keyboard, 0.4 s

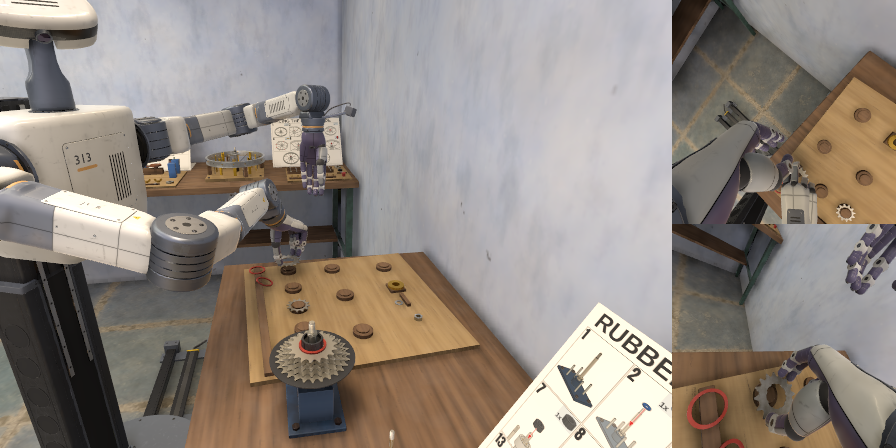R -128 465 959, 2 100 -1, 52 0 85, 51, tips 15 14 124, 23 78 125, 6 81 125, -10 42 56, -22 41 51. L -48 287 1050, -2 74 -68, -3 -68 -74, 31, tips 24 -57 117, 21 -103 125, 4 -103 125, -12 -104 122, -28 -102 103. Base. Camera 526, 0 36 93, 100 0 0

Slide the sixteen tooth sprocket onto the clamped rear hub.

R> d13 r26 s63 e1 x15 L> x1
